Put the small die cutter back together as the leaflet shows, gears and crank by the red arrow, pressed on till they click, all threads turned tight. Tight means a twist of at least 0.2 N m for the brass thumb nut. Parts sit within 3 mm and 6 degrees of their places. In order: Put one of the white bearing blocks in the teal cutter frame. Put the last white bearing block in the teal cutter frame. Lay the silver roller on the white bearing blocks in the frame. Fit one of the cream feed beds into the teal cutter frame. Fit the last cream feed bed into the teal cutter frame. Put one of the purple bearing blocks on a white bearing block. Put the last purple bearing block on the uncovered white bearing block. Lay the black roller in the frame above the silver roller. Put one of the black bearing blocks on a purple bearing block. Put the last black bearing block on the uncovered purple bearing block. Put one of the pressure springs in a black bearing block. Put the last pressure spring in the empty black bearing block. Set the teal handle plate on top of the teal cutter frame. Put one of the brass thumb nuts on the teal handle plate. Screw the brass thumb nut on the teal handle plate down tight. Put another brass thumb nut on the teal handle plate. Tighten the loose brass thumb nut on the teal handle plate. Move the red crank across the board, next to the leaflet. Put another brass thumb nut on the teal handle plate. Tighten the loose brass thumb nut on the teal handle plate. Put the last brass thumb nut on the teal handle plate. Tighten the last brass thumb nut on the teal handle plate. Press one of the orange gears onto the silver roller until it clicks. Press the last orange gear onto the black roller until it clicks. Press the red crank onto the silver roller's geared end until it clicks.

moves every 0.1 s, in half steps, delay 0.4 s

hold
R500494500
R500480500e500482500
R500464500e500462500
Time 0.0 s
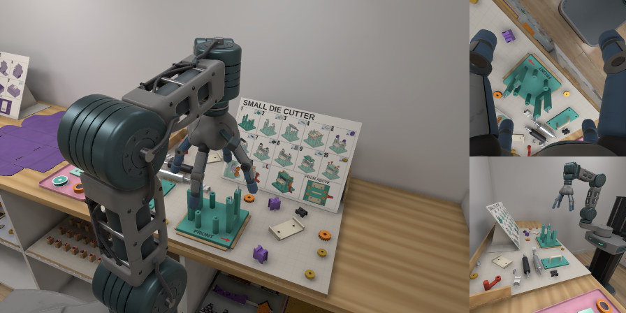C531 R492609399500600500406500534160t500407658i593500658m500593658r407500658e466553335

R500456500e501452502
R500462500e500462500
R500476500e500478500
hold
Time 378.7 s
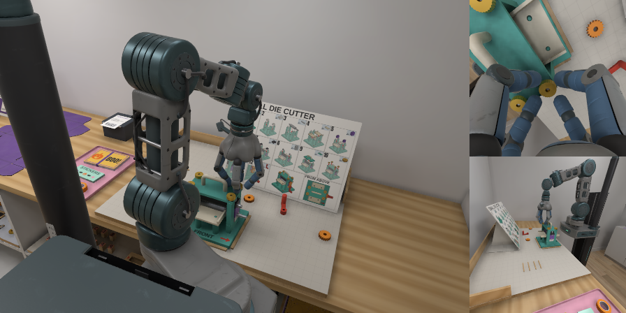C531 R508639436500600500599500484031t500475657i525500657m500525658r475500657e472543382

Rt500513493i480500489m500478488r520500489
R500502500500504500500t500519488i471500481m500470480r529500481
R500500500500522500500t500516491i475500484m500474484r525500485
R500500500500542500500m500474484
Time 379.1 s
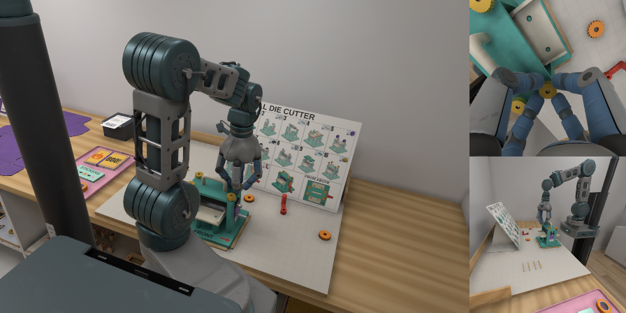C531 R508640436500600500599500484021t500480658i520500658m500520659r480500658e472543382

R500500500500552500500t500517491i473500483m500472482r526500484
R500500500502554499500t500517490i472500482m500471481r527500482
R500500500502556499500
R500500500500554500500
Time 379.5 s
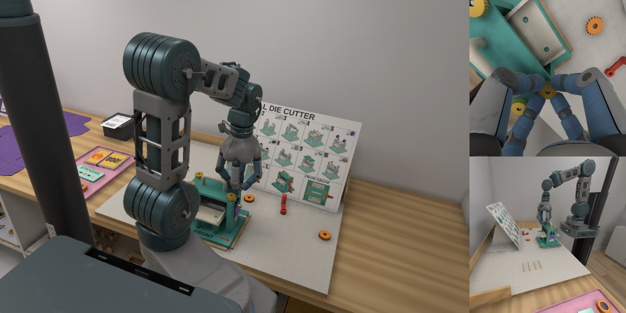C531 R508640436500600500597500474017t500482656i518500657m500518657r482500656e472543382

R500498500500534500500t500518490i471500481m500470480r528500482
R500498500500514500500t500519489i470500480m500468479r530500481
Rt500520489i469500479m500468478r531500480
hold
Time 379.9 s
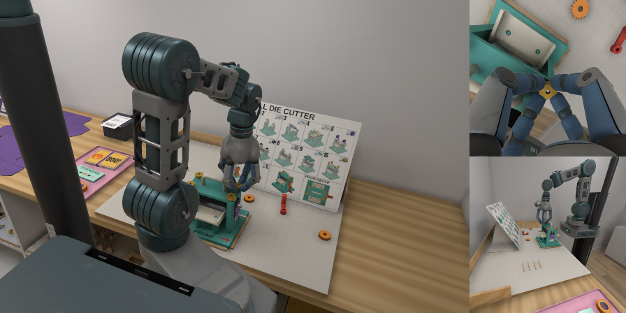C531 R508640436500600500580500440017t500482656i518500657m500518657r482500656e472543382

hold
Rt500510495i483500491m500483491r516500492
Rt500499500i501500500m500499500r499500500
Rt500498500i502500500m500502500r498500500
Rt500497500i503500500m500503500r497500500
hold
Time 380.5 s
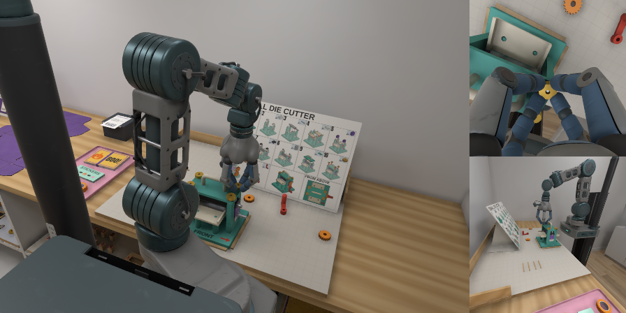C531 R508640436500600500574499433017t500482656i518500657m500518657r482500656e472544382

hold
Ri502500500m500502500
Rt500498501i502500500m500503500r498500500
R500500500500482500500i503500501
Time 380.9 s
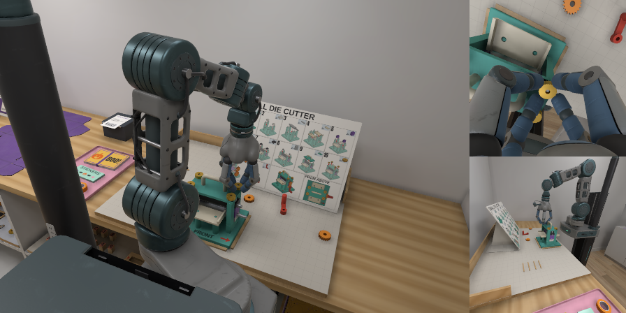C531 R508640436500600500573499432024t500479656i521500657m500522658r478500657e472543382

R500500500500452500500t500498501r498500501
R500500500500428500500
R500500500500420500500t500498501i501500500
R500502500500436500500t500504500i495500500m500495500r504500500
R500502500500466500500r505500500
Rt500505500i495500500m500495500r505500500
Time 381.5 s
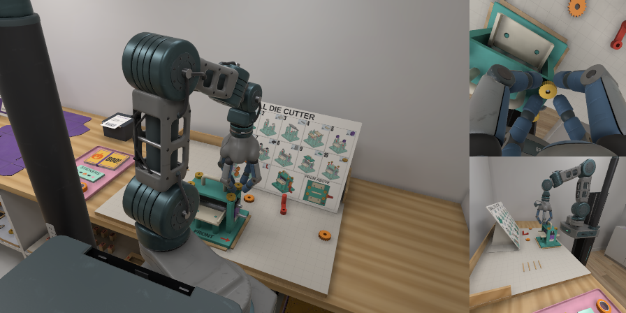C531 R508640436500600500583499444029t500477657i524500657m500525657r476500657e472543382

Rt500502500r502500500
Rt500509495i485500492m500484492r515500492
Rt500518489i471500482m500471482r528500483
R502500499500514500500t500519489i470500480m500470480r530500481
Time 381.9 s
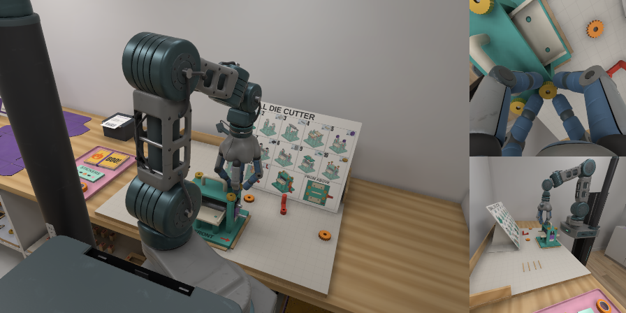C531 R508640436501600500599500485024t500479657i521500658m500522658r479500657e472543381

R500500500500534500500t500516491i474500483m500473483r526500484
R500500500500550500500t500518489i470500480m500470480r530500480
R502500499500556500500t500519489i469500479m500468479r531500479
R502500499500556500500i468500479m500467478r532500479
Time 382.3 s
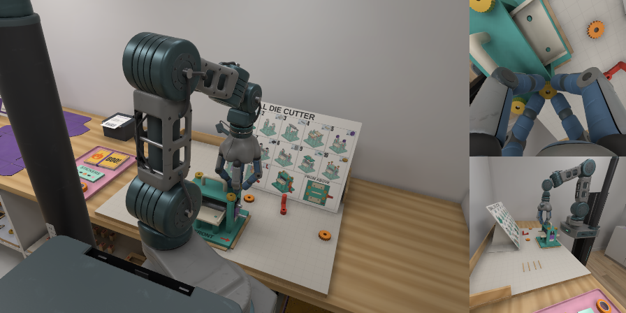C531 R508640436500600500599500485018t500482656i518500657m500519657r481500656e472543382

R502500499500556500500t500519489i467500478m500465477r533500478
R502498499500546500500i467500477m500466477
hold
hold
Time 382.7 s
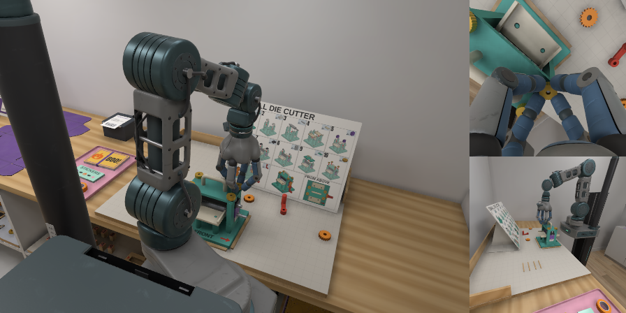C531 R508640436500600500590499457018t500483655i518500657m500520657r482500656e472543382

hold
Rt500510494i482500490m500482490r517500490
Rt500501500i499500500m500501500r499500500
Rt500498500i502500500m500502500r498500500
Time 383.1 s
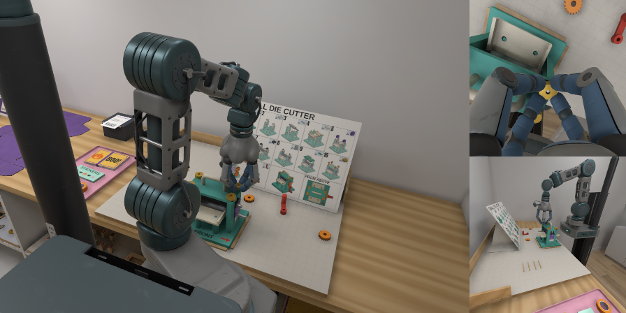C531 R508640436500600499574499433017t500483655i518500656m500519657r482500656e473543382

Rt500497500i503500500m500503500r497500500
hold
R500500500
R500492500
R500476500
R503462512t500494501i507500500m500506500r494500500
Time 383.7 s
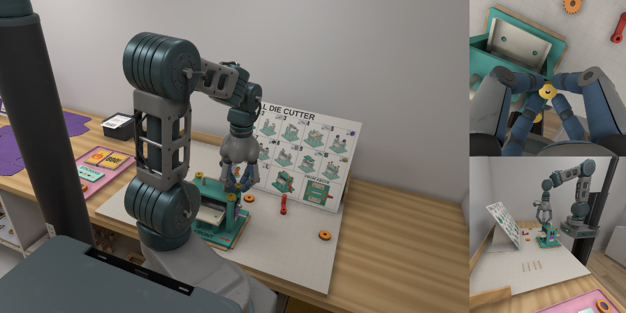C531 R508640436500600499574499432023t500480656i521500657m500521657r479500657e472543382

R513456535500498500500t500493501m500507500
R525466565500494500500i506500501r494500501e524508544
R534484590500492500500t500497501i503500501
R535510599501490502500
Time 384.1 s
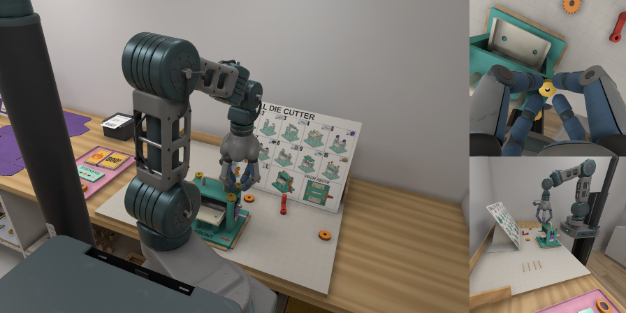C531 R508638436500600499573499432025t500479656i521500657m500522657r478500656e472543381

R536536593501490502500i501500500
R528566570501488502500t500499500i501500500r499500500
R514594541502488499500m500500501
R506610520502490499500
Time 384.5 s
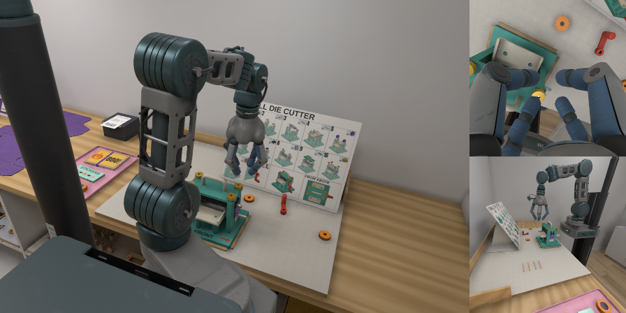C531 R513631448501600499576499435038t500472657i528500657m500529657r472500657e477545389

R506612513503492501500
R506594510503492501500
R504570507502494499500
R499540503502496499500
